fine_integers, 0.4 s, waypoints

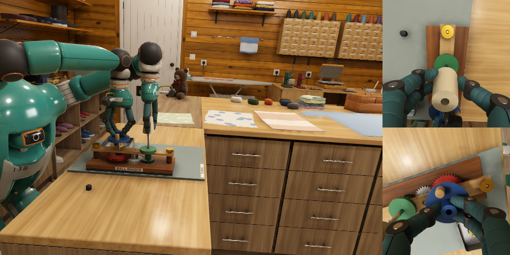R 474 71 1009, -1 0 -100, -100 -9 1, 10, tips 0 -13 145, 12 14 147, -12 15 146. L 566 106 1035, 0 0 -100, 33 -94 0, 25, tips 0 22 145, 12 -19 146, -12 -21 147. Base. Camera 998 -664 1298, -33 90 -28, 93 36 6
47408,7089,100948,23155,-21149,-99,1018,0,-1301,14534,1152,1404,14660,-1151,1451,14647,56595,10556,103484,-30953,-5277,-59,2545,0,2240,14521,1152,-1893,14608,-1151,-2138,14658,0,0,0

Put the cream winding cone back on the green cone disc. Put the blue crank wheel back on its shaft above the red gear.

47387,7077,98282,23158,-21143,-95,0,0,-27,13957,1151,404,14286,-1151,459,14254,56604,10524,98822,-30955,-5273,-55,1056,0,1036,14121,1151,-1122,14388,-1152,-957,14272,8,-17,-1
